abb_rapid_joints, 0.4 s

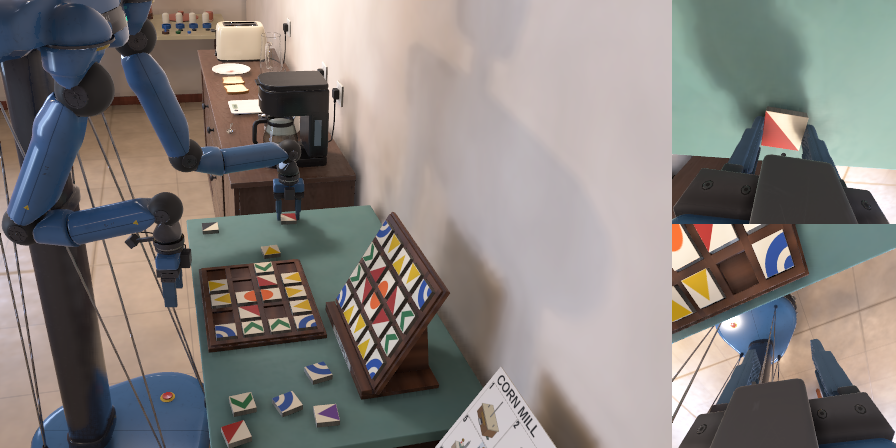R joints 3 -35 141 0 -106 -3, 220 -222 132, 0 0 -100, 0 -100 0, 66. L joints 22 12 79 0 -91 -106, 474 377 20, -1 -1 -100, -99 -12 1, 49. Torso joints 779. Base. Camera 521 -1541 1059, 5 87 -49, 100 -3 4
T_ROB_R: MoveAbsJ [2.7,-34.7,140.5,0.0,-105.7,-2.9], vmax, fine, tool0;
T_ROB_R: g_MoveTo 66.0;
T_ROB_L: MoveAbsJ [22.4,11.7,79.1,0.2,-91.4,-105.7], vmax, fine, tool0;
T_ROB_L: g_MoveTo 49.4;
Set_torso [779.4];
Set_base [0.0,0.0,0.0];

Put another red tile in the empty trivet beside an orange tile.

T_ROB_R: MoveAbsJ [2.8,-34.7,140.5,0.0,-105.7,-3.0], vmax, fine, tool0;
T_ROB_L: MoveAbsJ [21.4,10.5,86.1,0.1,-97.1,-106.2], vmax, fine, tool0;
T_ROB_L: g_MoveTo 39.4;
